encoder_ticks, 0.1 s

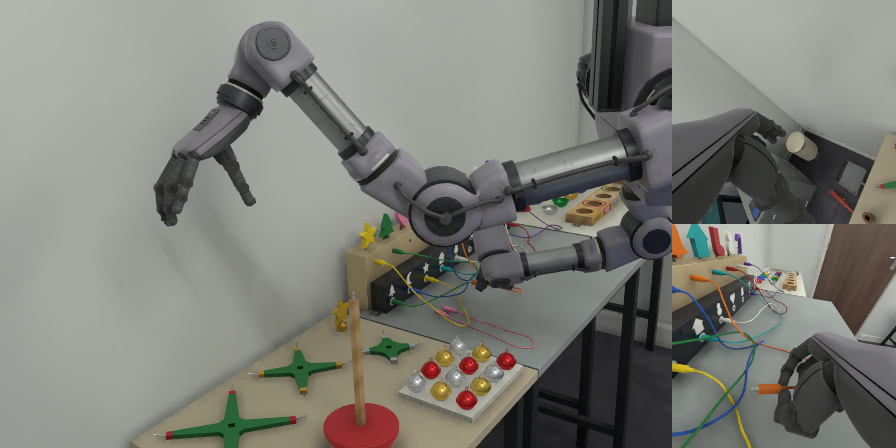R joints -22 5 104 -36 -95 147, 244 -439 49, 32 -30 -90, -71 -71 -2, 0, tips 15 36 108, 21 52 110, 5 44 65, -12 41 58, -27 39 53. L joints 69 2 73 158 109 -166, 694 237 497, -6 9 -99, -86 -51 1, 96, tips 15 12 123, 26 -105 124, 5 -106 125, -16 -106 122, -40 -102 103. Torso joints 519. Base. Camera 413 1183 806, 10 -94 -34, -99 -9 -6
1793,2109,3233,1633,972,3720,0,15,36,108,21,52,110,5,44,65,-12,41,58,-27,39,53,2833,2067,2873,3843,3290,159,96,15,12,123,26,-105,124,5,-106,125,-16,-106,122,-40,-102,103,519,0,0,2048

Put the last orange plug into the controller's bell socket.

1781,2187,3326,1719,873,3704,0,16,40,106,21,46,106,5,44,63,-11,41,57,-27,40,51,2833,2067,2873,3843,3290,160,96,15,12,123,26,-105,124,5,-106,125,-16,-106,122,-40,-102,103,519,0,0,2048
